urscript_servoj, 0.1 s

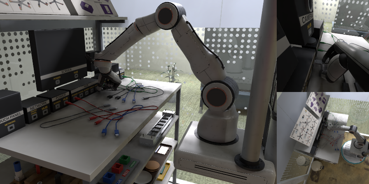R joints 8 31 94 -73 53 127, 745 -229 9, 47 -7 -88, -17 -99 -1, 0, tips 22 52 154, 26 78 157, 10 62 92, -14 58 82, -31 58 74. Torso joints 442. Base. Camera 2 884 415, 39 -87 -30, -91 -41 -1
servoj([0.1319, 0.5435, 1.6408, -1.2661, 0.9312, 2.2170])
rq_move(255)
set_thumb([0.022, 0.052, 0.154])
set_index([0.026, 0.078, 0.157])
set_middle([0.010, 0.062, 0.092])
set_ring([-0.014, 0.058, 0.082])
set_little([-0.031, 0.058, 0.074])
set_torso([0.442])
set_base([0.000, 0.000, 0.0000])

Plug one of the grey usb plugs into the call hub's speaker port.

servoj([0.1251, 0.5664, 1.5994, -1.2627, 0.9475, 2.1965])
set_thumb([0.026, 0.067, 0.147])
set_index([0.029, 0.063, 0.148])
set_middle([0.010, 0.064, 0.090])
set_ring([-0.014, 0.060, 0.080])
set_little([-0.030, 0.058, 0.073])
